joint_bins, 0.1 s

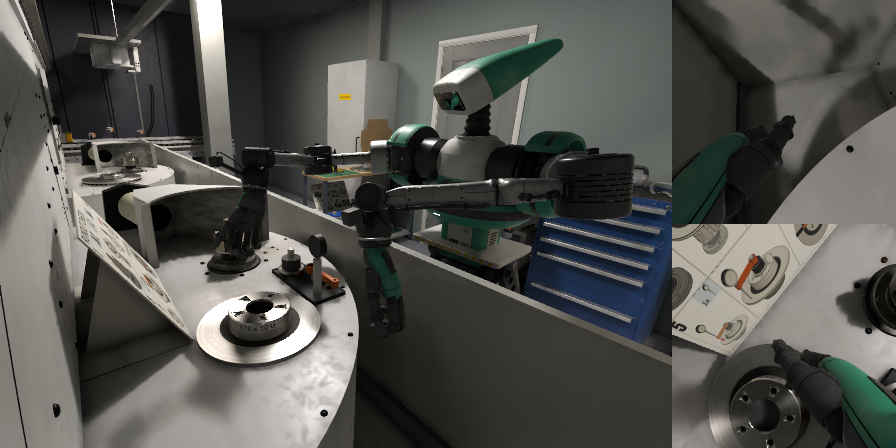R joints 84 46 -74 82 84 -77 122, 602 -168 1112, 19 77 -62, 24 -64 -73, 0, tips 65 95 80, 23 80 105, 4 84 111, -13 79 106, -32 68 91. L joints 100 34 -103 94 -98 90 -3, 527 127 1057, 39 -32 -86, 29 -85 44, 0, tips 64 -96 80, 23 -80 105, 4 -84 111, -14 -79 106, -31 -68 91. Torso joints 358. Base. Camera 889 532 1415, -58 -75 -31, -80 61 2

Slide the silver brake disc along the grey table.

123 126 127 125 126 133 126 0 128 128 128 128 128 128 128 128 128 128 128 128 128 128 128 121 125 125 124 122 121 130 0 128 128 128 128 128 128 128 128 128 128 128 128 128 128 128 128 128 128 128
